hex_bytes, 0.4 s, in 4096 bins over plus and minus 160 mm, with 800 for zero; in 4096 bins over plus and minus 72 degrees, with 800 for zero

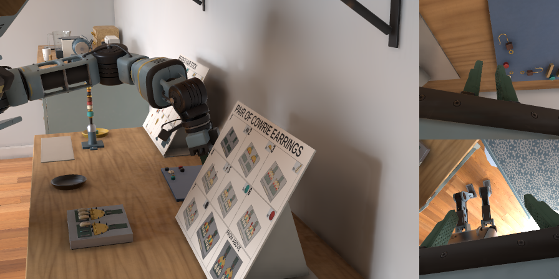R -459 277 1005, 0 100 0, -25 0 -97, 110. L 0 468 1415, 27 96 -5, 16 0 99, 23. Base. Camera 530, 0 26 97, 100 2 0

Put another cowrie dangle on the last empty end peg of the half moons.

800800800800800800000597A669AD8397288BDCAD800800800
